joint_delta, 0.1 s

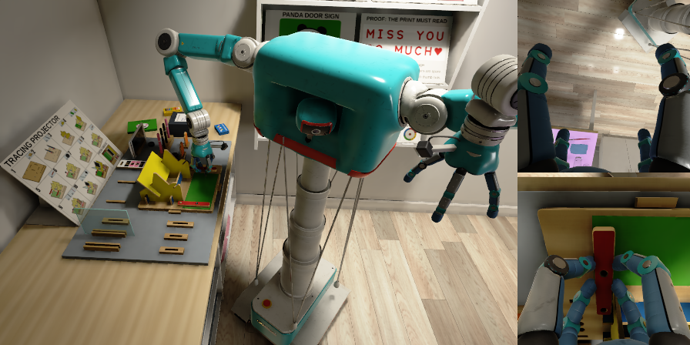R joints 30 89 -88 135 41 -51 80, 179 -393 70, 0 0 -100, 99 -15 0, 25, tips 0 -19 122, 19 0 122, 0 20 122, -19 0 122. L joints 10 110 19 127 -56 99 -45, 265 390 464, 0 0 -100, 0 -100 0, 126, tips 0 73 123, 73 0 123, 0 -73 123, -73 0 123. Torso joints 599. Base. Camera 829 377 862, -61 -47 -63, -62 78 2

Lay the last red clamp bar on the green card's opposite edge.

R499496501501496493507485t500517491i477500487m500476487r523500487
